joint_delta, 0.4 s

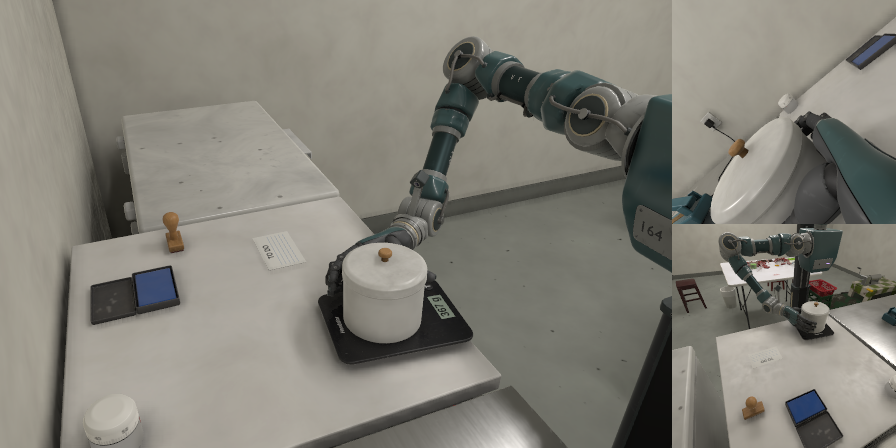R joints 21 94 -73 121 -112 -41 -101, 400 -225 81, 29 95 -12, 96 -29 2, 96, tips 15 -32 111, 21 125 111, 3 125 113, -13 127 108, -29 121 88. Torso joints 717. Camera 722 382 581, -32 -80 -50, -93 37 0

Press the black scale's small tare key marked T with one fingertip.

R483556495471427459575500t500500500i500500500m501500499r500500500l500501499
